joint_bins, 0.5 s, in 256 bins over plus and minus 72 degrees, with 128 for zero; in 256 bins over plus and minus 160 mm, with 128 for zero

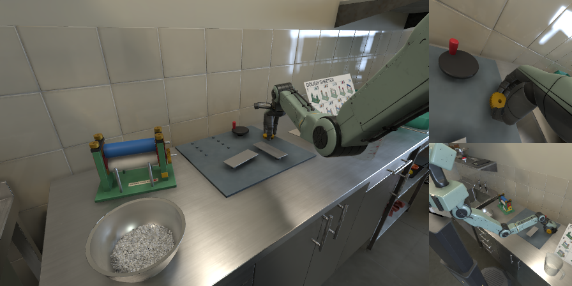R joints 46 32 70 -9 -65 14, 571 -514 29, 0 0 -100, 52 -86 0, 42, tips 20 28 148, 27 88 150, 5 88 150, -16 84 146. Torso joints 750. Base. Camera 209 378 448, 55 -71 -45, -79 -61 -2

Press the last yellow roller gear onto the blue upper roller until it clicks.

128 128 131 128 125 128 60 127 123 130 128 130 129 128 129 128 128 128 128 128 128 128 128
